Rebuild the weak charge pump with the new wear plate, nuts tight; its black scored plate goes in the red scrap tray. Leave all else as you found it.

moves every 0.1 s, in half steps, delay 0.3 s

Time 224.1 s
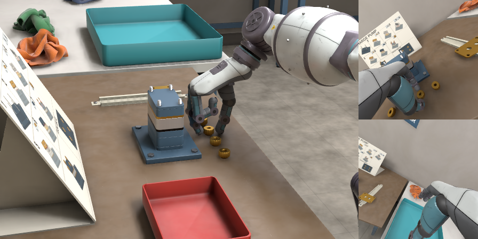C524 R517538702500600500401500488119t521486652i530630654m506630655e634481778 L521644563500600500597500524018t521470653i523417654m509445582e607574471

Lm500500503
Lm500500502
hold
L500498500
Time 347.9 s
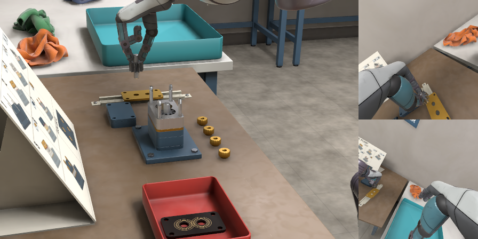C524 R517539702500600500401500488119t521486652i530630654m506630655e634482778 L477616613497600500598503517000t521458653i524430655m509444578e556547514

L527462408e543474418
L527462408500496500500e547472420
L530466408e550476424
L530472405e556478426
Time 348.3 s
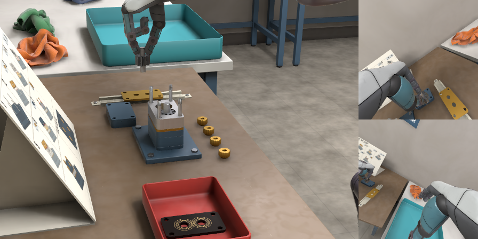C524 R517539702500600499401500487119t521486652i530630654m506630655e634482778 L483606593497600500598503519000t521458653i524430655m509444578e566540493

L530484405500498497500e560482428
L529492410e561486435
L527498418499498498500e557490443
L522500430499498498500e550492454
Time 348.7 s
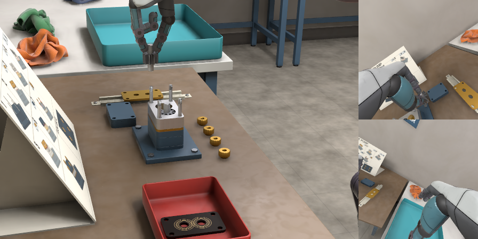C524 R517539702500600499401500488119t521486652i530630654m506630655e634482778 L488600577496600500598504521000t521458653i524430655m509444578e574537481

L519506442500496500500e542496463
L512518460e528502478
L506526478499498498500
L501524492
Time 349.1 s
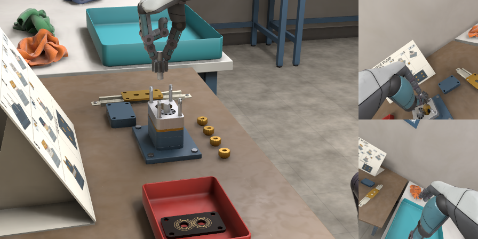C524 R517538702500600500401500488119t521486652i530630654m506630655e634482778 L494600558497600500597503522000t521458653i524430655m509444578e588534467

L500520497
L500510500
L500504500
hold
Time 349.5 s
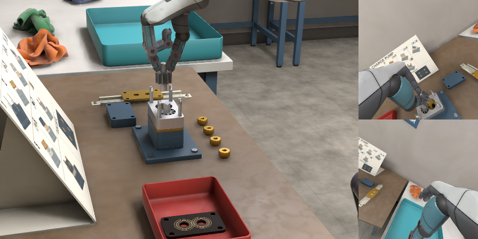C524 R517539702500600500401500488119t521486652i530630654m506630655e634481778 L495604554498600499597502523000t521458653i524430655m509444578e590536466

hold
hold
L503502500504494505500
L504504499505488506500
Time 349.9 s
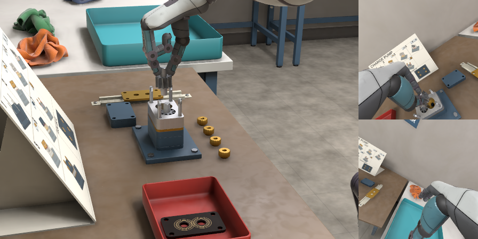C524 R517538702500600500401500488119t521486652i530630654m506630655e634481778 L495605554498600499597503524000t521458653i524430655m509444578e590536466

L504510499502490506500
L500510500
L501516502
L500518500
